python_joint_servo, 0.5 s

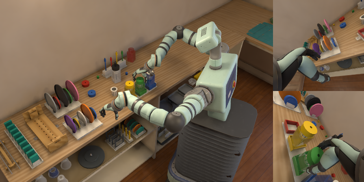R joints 104 36 -86 104 83 -87 114, 521 30 113, -1 0 -100, 99 16 -1, 65, tips 13 1 104, 20 78 105, 6 78 105. L joints 66 114 -57 111 105 -57 49, 485 464 201, 0 0 -100, -99 -14 0, 60, tips 13 -3 104, 20 -75 105, 6 -76 105. Torso joints 189. Base. Camera -126 1331 1361, 34 -65 -68, -89 -46 0
right.servo_j([1.822, 0.631, -1.503, 1.810, 1.443, -1.517, 1.995])
right.gripper.move(0.065)
right.move_thumb(0.013, 0.001, 0.104)
right.move_index(0.020, 0.078, 0.105)
right.move_middle(0.006, 0.078, 0.105)
left.servo_j([1.146, 1.994, -0.996, 1.942, 1.830, -0.994, 0.847])
left.gripper.move(0.060)
left.move_thumb(0.013, -0.003, 0.104)
left.move_index(0.020, -0.075, 0.105)
left.move_middle(0.006, -0.076, 0.105)
torso.move(0.189)
base.move(0.000, 0.000, 0.000)

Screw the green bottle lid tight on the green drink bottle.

right.servo_j([1.619, 0.747, -1.300, 1.667, 1.769, -1.011, 0.361])
right.move_thumb(0.013, 0.000, 0.104)
right.move_index(0.020, 0.077, 0.105)
right.move_middle(0.005, 0.078, 0.105)
left.servo_j([1.146, 1.993, -0.997, 1.939, 1.830, -0.992, 0.845])
left.move_thumb(0.013, -0.002, 0.105)
